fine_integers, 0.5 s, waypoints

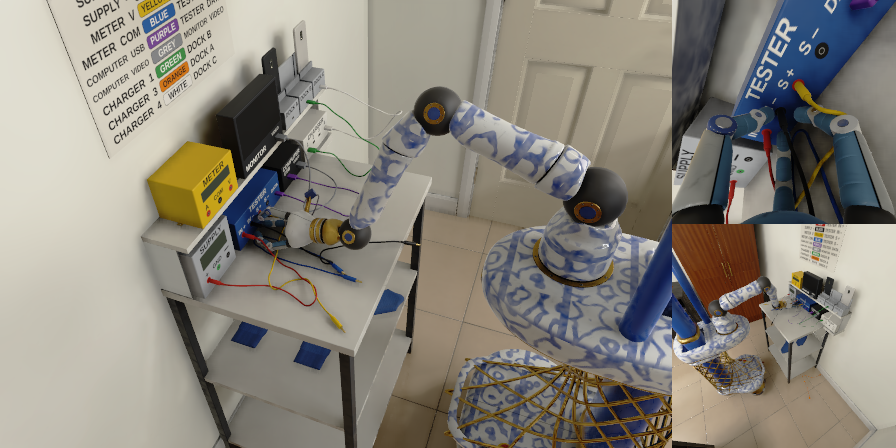R 761 88 857, 98 0 -21, -21 -2 -98, 27, tips 0 -21 147, 19 11 146, -19 10 147. Base. Camera 180 912 1749, 31 -67 -67, -92 -38 -4
76122,8797,85671,-13783,13496,-11114,2722,0,-2144,14697,1906,1094,14632,-1874,1037,14674,0,0,0

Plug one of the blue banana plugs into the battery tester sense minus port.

72878,8716,86687,-14799,13286,-11544,2526,0,-2076,14699,1827,1064,14680,-1838,1049,14669,1,1,0
